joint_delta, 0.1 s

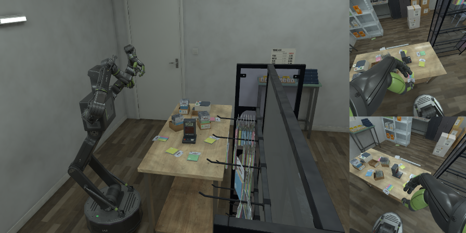R joints 131 49 -59 100 116 -105 80, 319 -153 556, -12 48 -87, 99 0 -13, 18, tips 15 30 124, 24 64 125, 7 63 125, -10 40 66, -21 39 59. L joints 133 49 -64 100 117 -104 80, 319 149 552, -13 -47 -87, -99 -1 15, 18, tips 15 -30 124, 24 -64 125, 6 -64 125, -10 -40 66, -21 -39 59. Torso joints 450. Base. Camera 830 -1869 1091, -11 91 -40, 99 10 -4

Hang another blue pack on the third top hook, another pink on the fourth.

R499501500500500500499501t500499500r500500500l501500500 L500499500500499500500501t500500500i500499500m500500500r500500500l500500500 B493552506
